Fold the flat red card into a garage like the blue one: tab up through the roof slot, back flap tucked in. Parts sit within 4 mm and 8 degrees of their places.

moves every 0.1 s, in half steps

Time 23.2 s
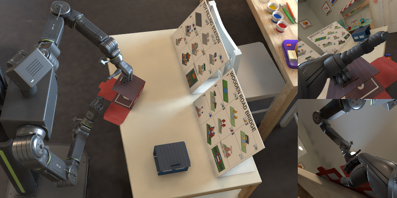C556 R470919522559503581502400502016t513525605i520554605m505553605r492534555l482533550e437914417 L498892531498597476410509542019t603498527i517468594m504466592r491468589l478463583e418843595

R520502551 Ll505502499
R518500540 Ll505502499
R511498526 Ll505502499
R506498513 Ll505501499
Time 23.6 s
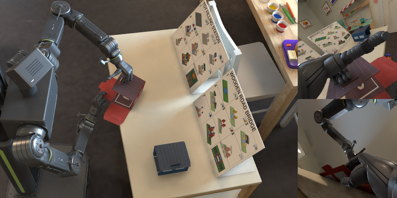C556 R473919529558500581500400500016t513525605i520554605m505553605r492534555l482533550e439912426 L498892531498597476410509542019t603498527i517468594m504466592r491468589l478464583e418843595

Ll505501498
Ll505501498
Ll505502498
Ll505502499
Rt500503500i500498500m500497500 Lr500500501l505502499
Rt500506500i500495500m500495500 Ll505502499
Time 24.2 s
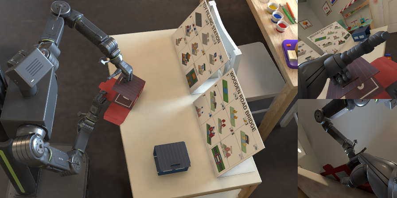C556 R473919530558500581500400500015t513526605i520553605m505553606r492534555l482533550e439912427 L498892531498597476410509542019t603498527i517468594m504466592r491468589l478464583e418843595

Rm500494500 Lr500500501l505501499
Rt500506500i500495500m500494500 Ll505501499
Rt500505500i500495500m500494500 Ll505501498
Rt500506500i500495500m500495500 Ll505502498
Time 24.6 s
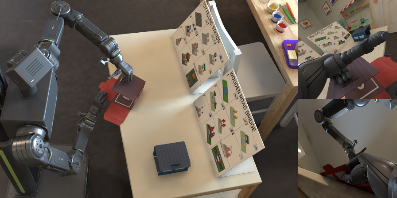C556 R473919530558500581500400500002t513532605i520547605m505546606r492534555l482533550e439912427 L498892531498597476410509542019t603499527i517468594m504466592r492468590l478463583e418843595

Rt500503500i500495500m500499500 Lr500500499l505502498
R498498499504498506500t502515493i499494497m499492495r500500499 Ll505502499
R499496497507498514500t504530483i497487493m498485490r500500498l500500498 Ll505501499
R499494497512498524500t507540471i495481488m498480485r500500497 Ll505501499
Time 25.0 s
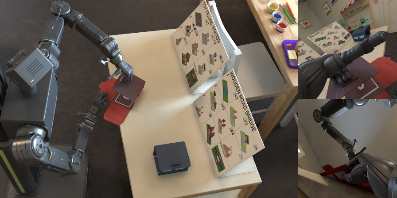C556 R473919530558501582503400499000t513535604i521544605m506544605r492534554l482533549e438912427 L498892531498597476410509542019t603499527i517468594m504466592r492468589l478464583e418843595

R499490497516498535500t506538473i495482489m498480486l501500498 Lr500500501l505501499
R499488497518498540500t506538473i494483490r500500498l501500498 Lr500499501l505502499
R501484498521498543500i496482490m498479486r500500498 Ll505502498
R501484496521500543500t508537474r500500498l500500498 Ll505502498
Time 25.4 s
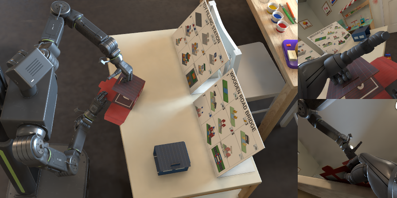C556 R474917530556505582524403489000t511536604i519543604m505545605r492534552l483533547e435913427 L498892531498597476410509542019t603499527i517468594m504466592r492467589l478464583e418843595

R503480497521500543500e481508499 Ll505501499
R504480495519500544500r500500498l500500498e483506495 Lr500501500l505501499
R504478495519500544500e489504496 L496500499l505501499
R507478494520500542500e493502495 Lr500502499l505501499
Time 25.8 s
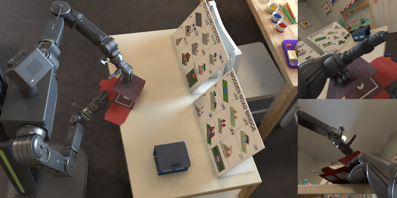C556 R474914530555509583547415479000t511536604i519543604m505545605r492533549l482533545e432914426 L498892531498597476410509542019t603499527i517468594m504466592r492468589l478464583e418843595

R507480494520500542500t509538474i497484491r500501498l500501499e493504497 Lr500501499l505501499
R509480493521500543500e494502498 Ll505501499
R509482493521500545500e497502497 L498498499r500499500l505501498
R512482492521500543500e496500499 L496498499l505502498
